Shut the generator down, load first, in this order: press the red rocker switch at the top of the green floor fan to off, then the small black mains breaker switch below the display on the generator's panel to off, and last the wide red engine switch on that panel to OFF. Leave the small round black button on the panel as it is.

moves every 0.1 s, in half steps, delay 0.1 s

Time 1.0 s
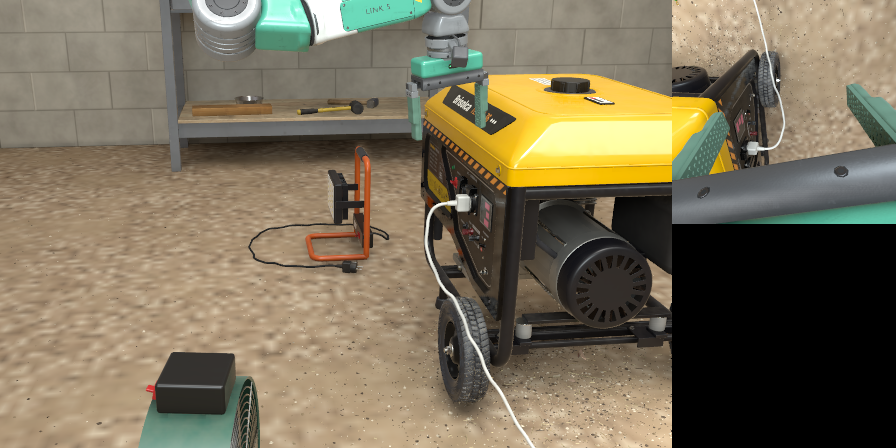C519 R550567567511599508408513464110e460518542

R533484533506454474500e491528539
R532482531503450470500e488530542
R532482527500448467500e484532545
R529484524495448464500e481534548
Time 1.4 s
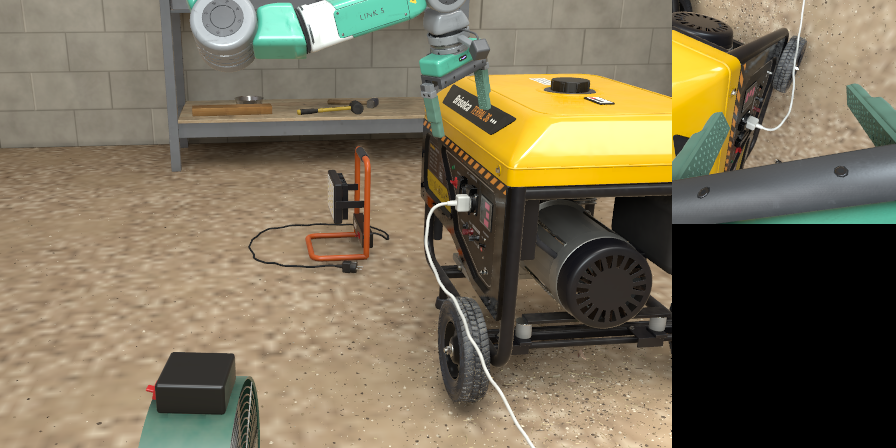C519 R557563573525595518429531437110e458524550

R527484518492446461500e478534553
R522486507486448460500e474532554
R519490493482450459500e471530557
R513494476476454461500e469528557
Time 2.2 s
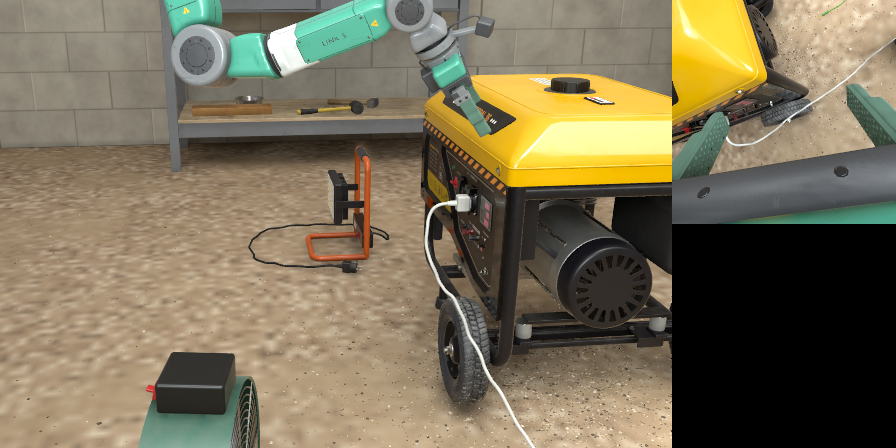C519 R562561563558579519501523403110e448536571

R413552299454502491500e458514537
R379562287459512500500e462510528
R351568292463516509500e463508524
R328570314465518517500
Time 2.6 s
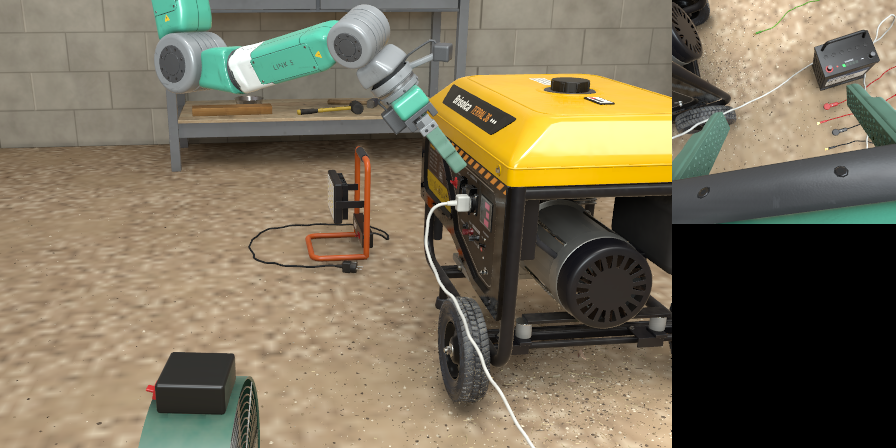C519 R542571523562578495500493400110e439539578

R314570340468516520500
R302568366473516525500
R297564390476514527500
R299558414480512528500
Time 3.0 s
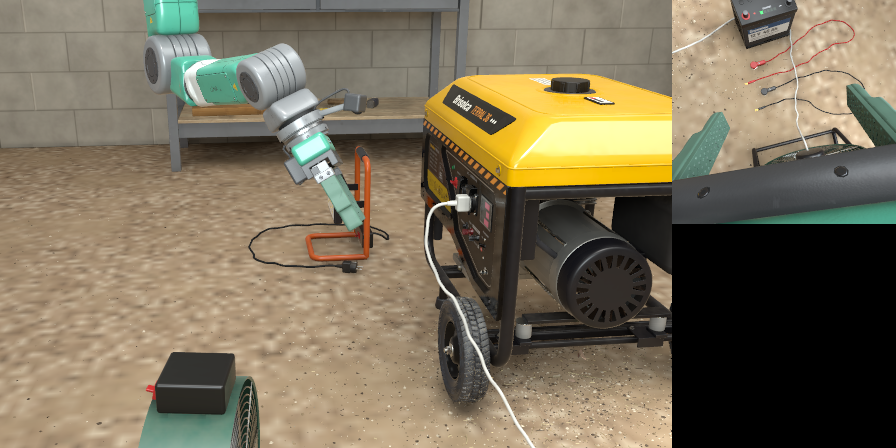C519 R504586492549583472493472404110e432540583

R305552435483510529500e471502517
R320544454486508528500e471502515
R338536468490506527500e474500513
R357530482494506524500
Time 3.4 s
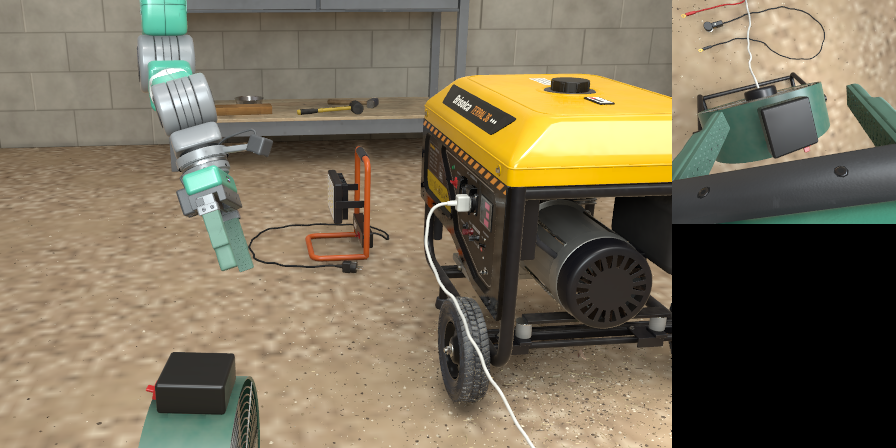C519 R465596480531586460494460409110e426541587

R384522490495504520500
R410516496498504515500
R436510499499504511500
R465506500
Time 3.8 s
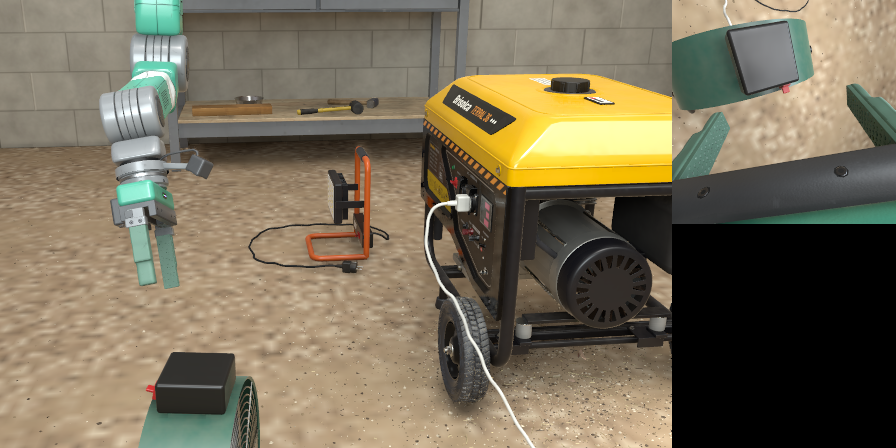C519 R442600478518588457498457410110e423541589

R487502499
hold
R501500498
hold
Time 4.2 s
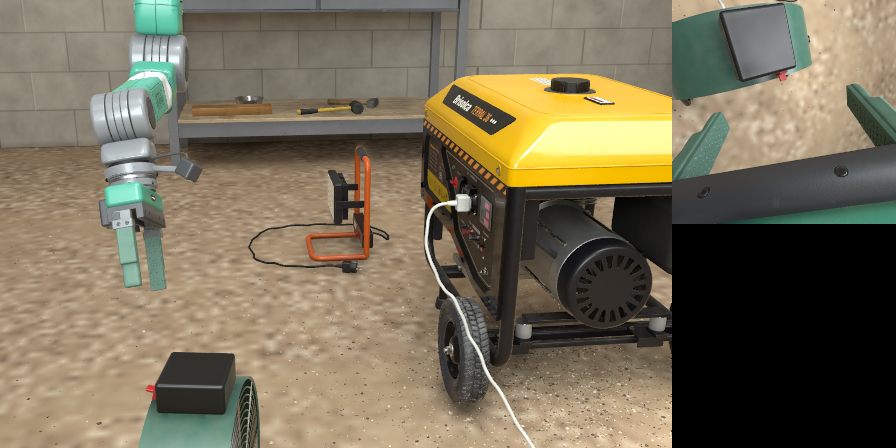C519 R439601478517588457497456410110e423541589

R500502500500500502460
R501510496500500502460
R501522487500500500460
R501542477500500500460
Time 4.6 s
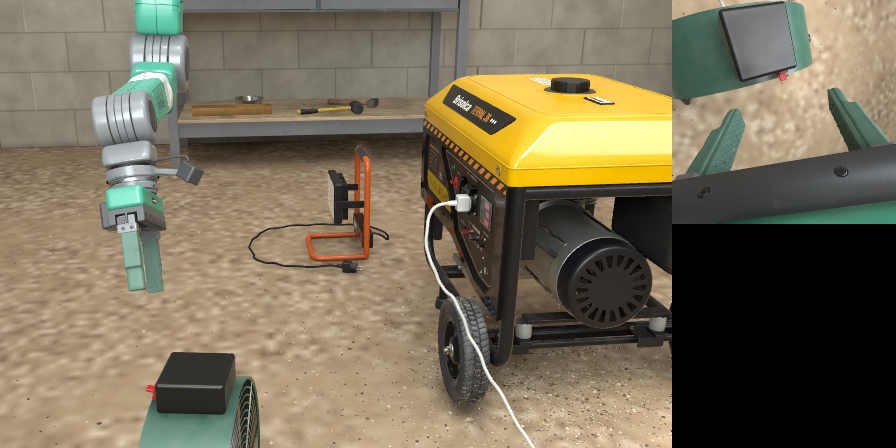C519 R439602477516589457498457410069e423541589

R500556467498500500460
R501566461498500500461
R500572459
R499570461
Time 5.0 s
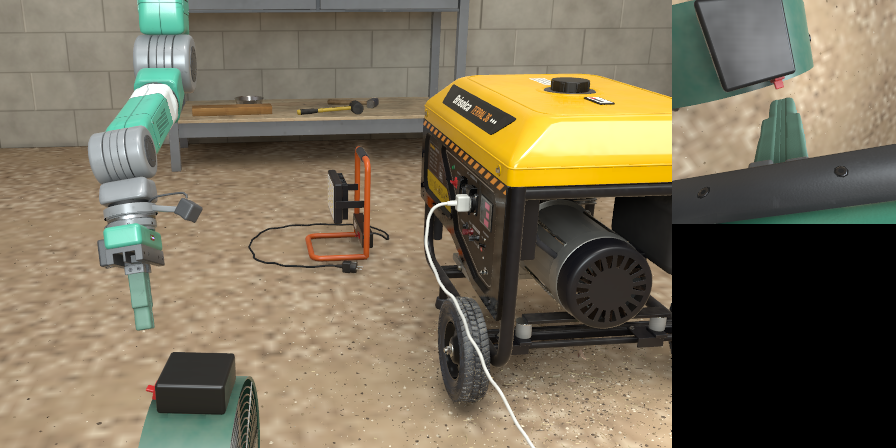C519 R439614470516588456498456410000e427540581

R499564463500502500500
R500550475
R500536485
R500526494
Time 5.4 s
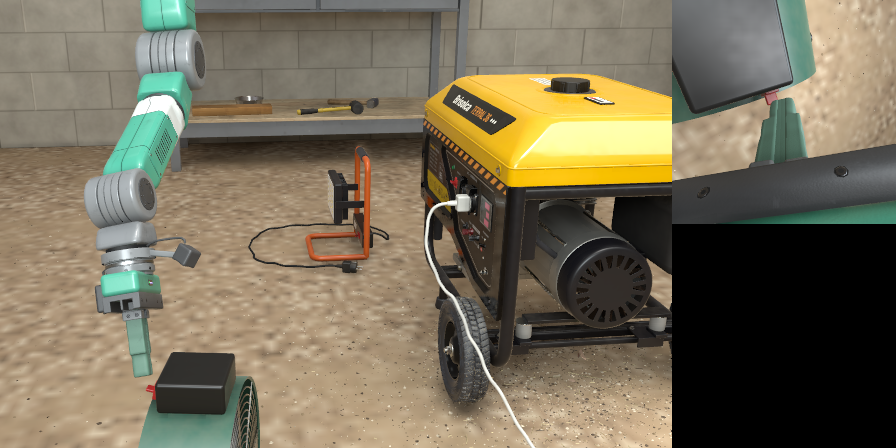C519 R439626464516588456497456410000e432538569

R501520496
R501516498
R501514498
R502510500
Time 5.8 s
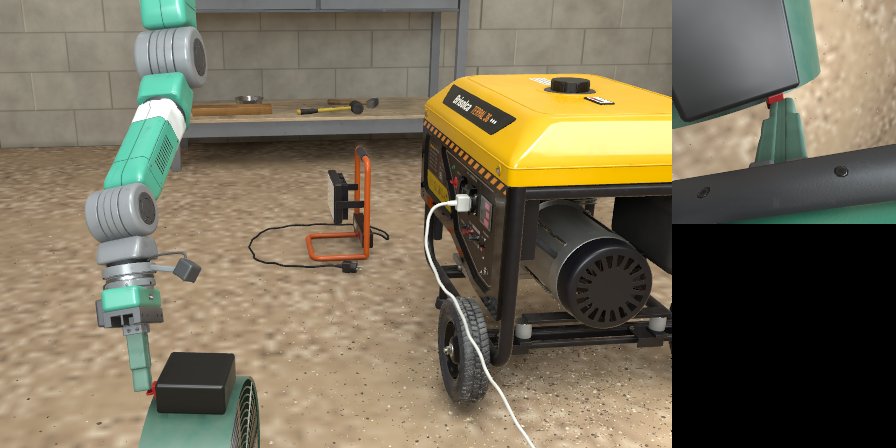C519 R439630463516588456497456410000e433536564

hold
hold
R498494500
R492478502
R484450504
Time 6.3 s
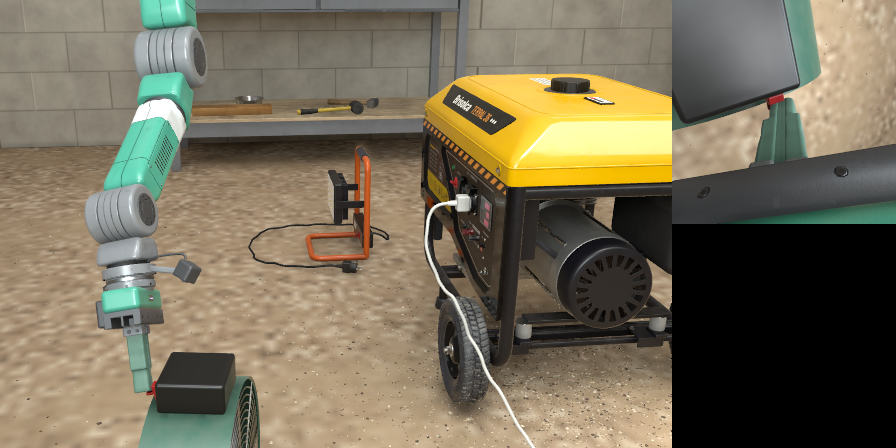C519 R439630463516588456497456410000e433536565

R479426507
R477416508
R477416508
R483436504
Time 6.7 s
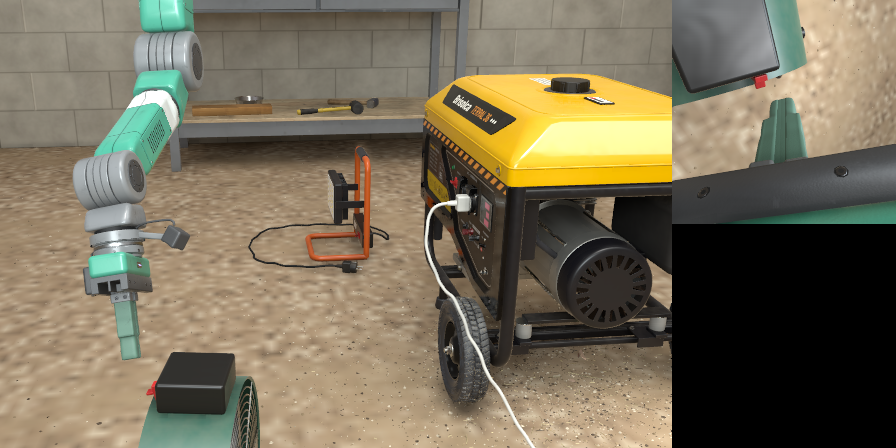C519 R435617464516588456497456410000e431539572

R488458503
R496480501
hold
R500500500
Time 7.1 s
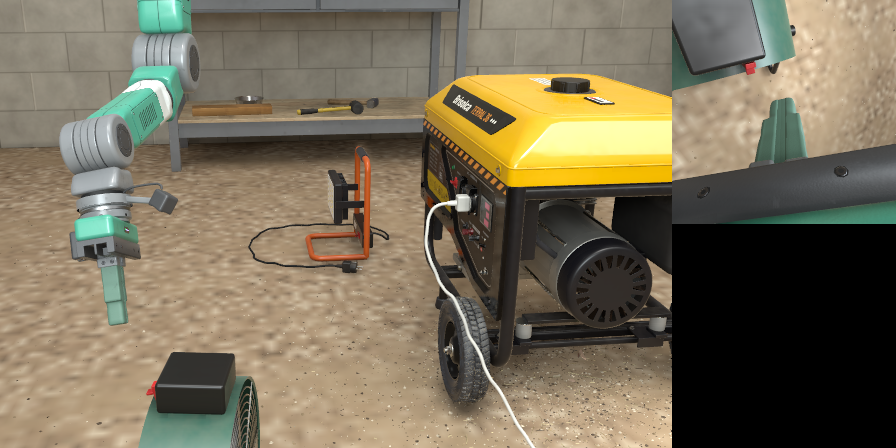C519 R433607465516588456497456410000e429539576

hold
B500501500
B500508500
B500521500
B500537499
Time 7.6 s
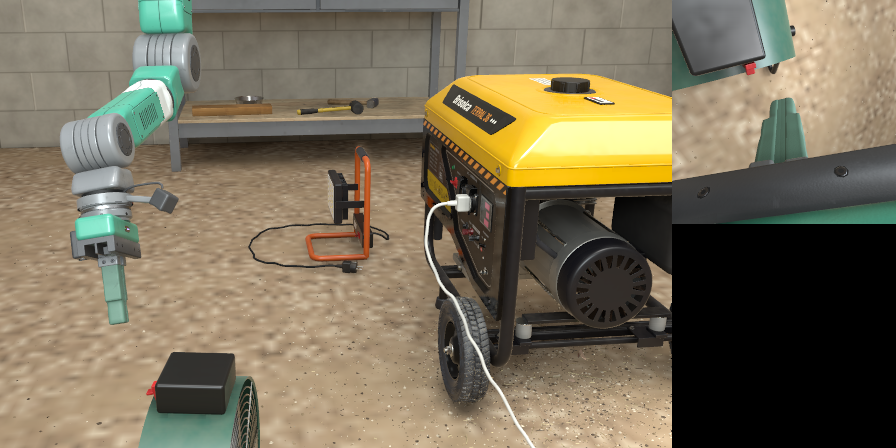C519 R435607465516588456497456410000e432539576

B500550499
B499558499
B499561499
B500560499
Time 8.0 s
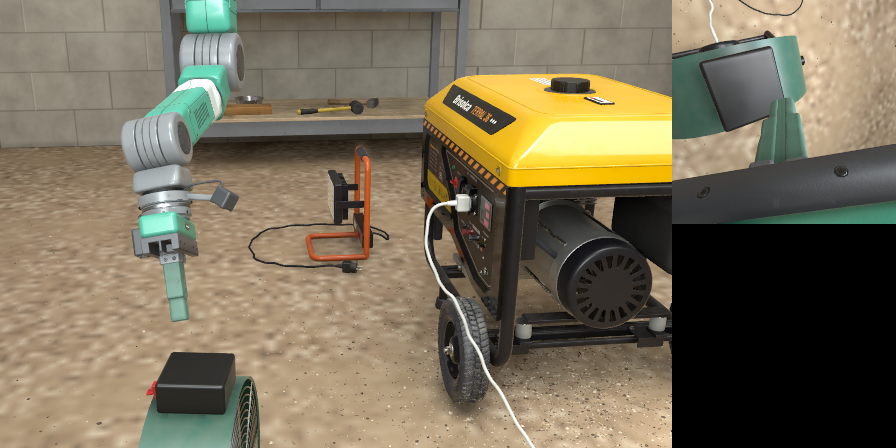C519 R455607468516588456497456410000e448539578

B500553499
B499541499
B499526499
B500511499
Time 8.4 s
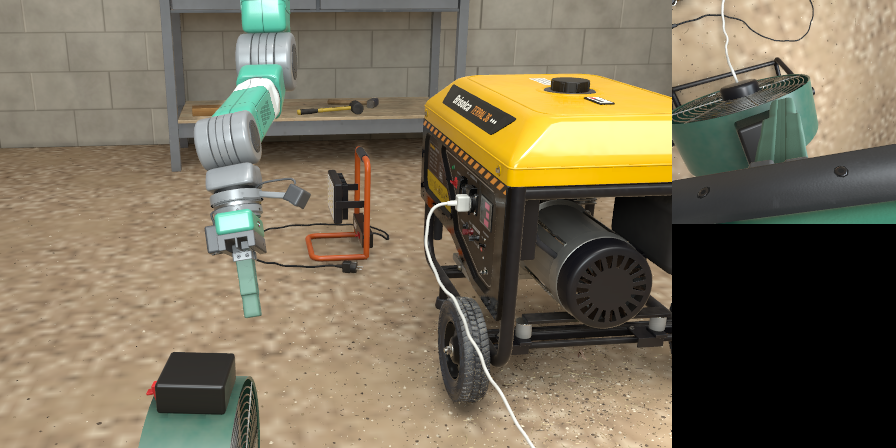C519 R476607470516588456496456410000e470539581

hold
hold
hold
hold
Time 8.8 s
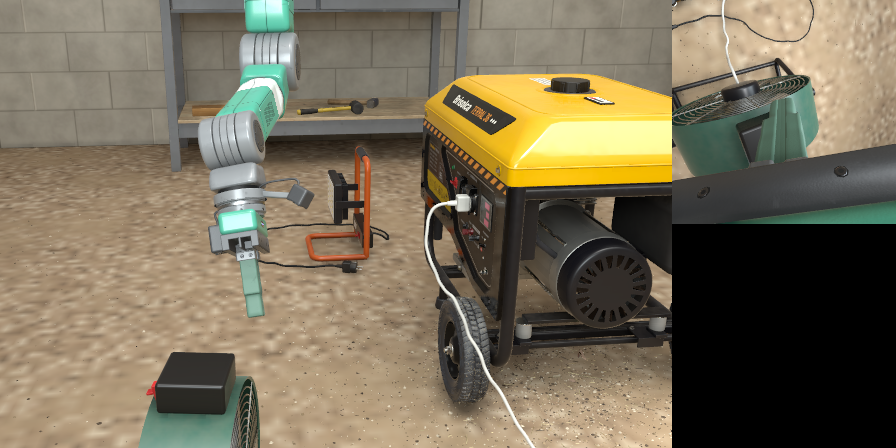C519 R476607470515588456496456410000e473539581

hold
hold
hold
hold
